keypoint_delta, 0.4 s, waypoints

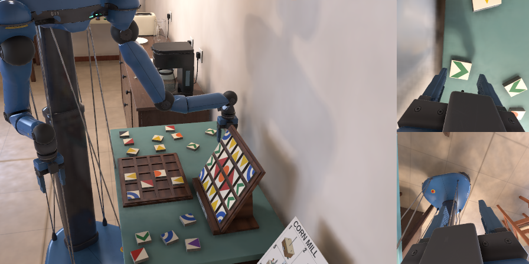R -516 928 1216, 0 100 0, -74 0 -67, 66. L 179 1001 1739, -1 100 -1, -97 -1 -22, 66. Base. Camera 1059, 2 49 87, 100 -4 0

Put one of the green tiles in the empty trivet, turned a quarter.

R500500500 L503502504502500500502500500 B500500500
